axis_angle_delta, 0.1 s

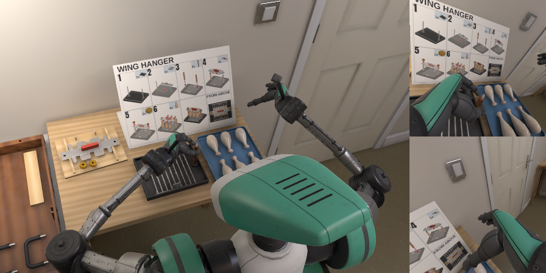R 595 -273 208, 65 40 -65, 51 -86 -1, 96, tips 15 -12 123, 21 106 124, 4 106 125, -13 107 122, -28 104 102. L 525 -14 101, -2 -79 -61, -100 0 3, 14, tips 15 -26 124, 15 -68 126, 6 -44 74, -10 -40 65, -21 -39 59. Base. Camera -262 342 1166, 59 -29 -76, -36 -93 8

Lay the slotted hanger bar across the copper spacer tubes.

right position: 0.0 0.0 0.0; index: 0.0 0.0 0.0; ring: 0.0 0.0 0.0
left position: 0.0 0.0 0.7; gripper: 1.4; thumb: 0.0 0.0 0.0; index: 0.0 0.1 0.0; middle: 0.0 0.0 0.0; ring: 0.0 0.0 0.0; little: 0.1 0.0 -0.1
base: 0.0 0.0 0.0
